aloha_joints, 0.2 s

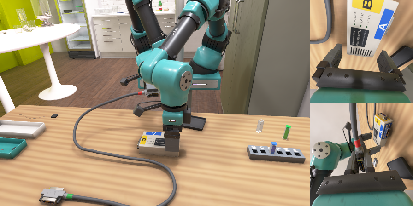R joints -22 42 127 13 -61 68, 627 -58 140, 94 25 -24, -24 -5 -97, 16. L joints -20 62 70 -23 57 -57, 753 24 51, 0 0 -100, -100 1 0, 94. Camera 1245 64 434, -86 -16 -48, -16 99 -5
[-0.342, 1.086, 1.218, -0.393, 0.992, -0.997, 1.00, -0.376, 0.731, 2.223, 0.231, -1.069, 1.184, 0.17]

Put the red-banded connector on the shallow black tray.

[-0.342, 1.016, 1.223, -0.378, 1.052, -1.027, 1.00, -0.446, 0.748, 2.153, 0.451, -0.919, 1.105, 0.00]
